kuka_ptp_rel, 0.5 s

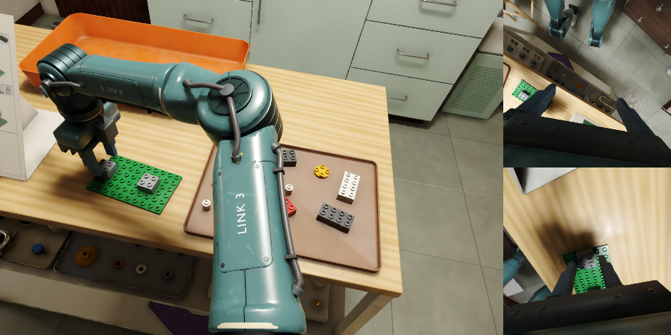R joints 103 10 -111 69 -71 78 -6, 543 -41 44, 1 0 -100, 86 -50 1, 42. L joints 121 39 -88 117 121 -98 81, 332 119 217, 0 0 -100, 0 100 0, 110. Torso joints 269. Base. Camera 57 -202 589, 61 -17 -78, -19 -98 7

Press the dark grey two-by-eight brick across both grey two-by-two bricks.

R: PTP_REL {A1 3.64, A2 14.43, A3 0.58, A4 9.13, A5 -1.25, A6 3.05, A7 -11.40}
R: GRIP(44.2)
L: PTP_REL {A1 0.00, A2 0.05, A3 0.02, A4 0.03, A5 0.01, A6 -0.01, A7 -0.01}
